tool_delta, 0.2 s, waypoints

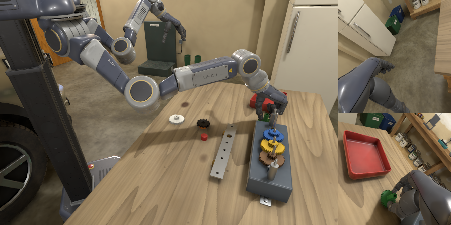R 321 399 584, 2 100 0, 99 -2 11, 11, tips 15 29 124, 16 65 126, 6 43 71, -10 41 64, -22 39 58. L 13 243 1108, 0 100 0, -95 0 -32, 96, tips 15 12 123, 21 -106 124, 4 -106 125, -13 -107 122, -28 -104 102. Base. Camera 429, -3 53 85, 100 5 0

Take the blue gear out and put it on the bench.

R499501478500500500501t500500500i500500500m500500501r500500501l500500501 B500500500
